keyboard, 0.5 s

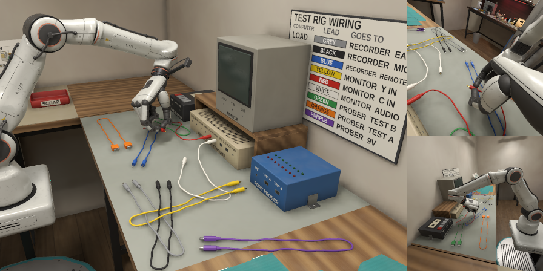R -150 471 1108, 23 95 -21, -67 -1 -75, 0, tips 24 54 155, 26 78 157, 9 64 89, -14 61 79, -31 59 72. Base. Camera 519, 0 40 92, 100 0 0

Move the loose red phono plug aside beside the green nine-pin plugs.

> a71 r11 w89 q35 thumb 1 7 -5 index 1 -6 -5
